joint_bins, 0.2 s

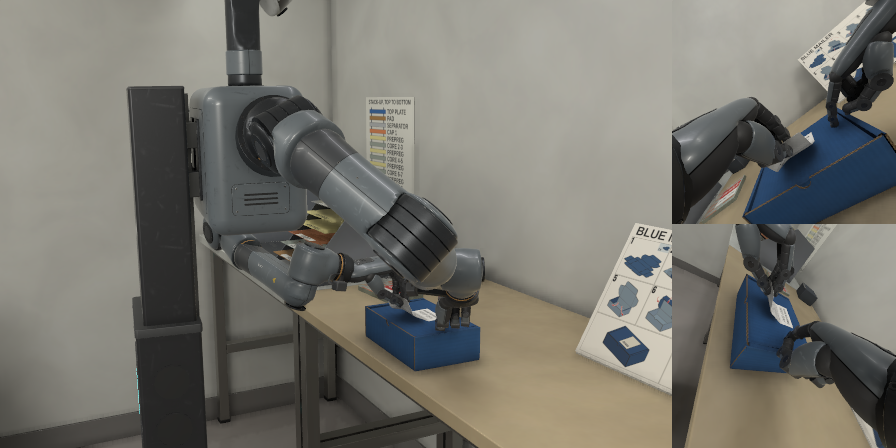R joints 25 66 -66 125 47 -26 1, 418 -77 868, 6 15 -99, 40 90 16, 0, tips 35 77 94, 29 110 121, 6 40 65, -13 38 59. L joints -5 38 -71 119 -66 -77 95, 372 63 915, 57 7 -82, -81 -9 -57, 0, tips 16 -42 123, 24 -54 124, 6 -55 124, -13 -49 120. Torso joints 738. Base. Camera -170 -1299 1344, 28 94 -18, 96 -29 -2

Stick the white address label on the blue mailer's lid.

128 128 128 128 128 128 128 0 128 128 128 128 128 128 128 128 128 128 128 128 132 129 128 133 134 125 124 0 128 128 128 128 128 128 128 128 128 128 128 128 127 128 128 128
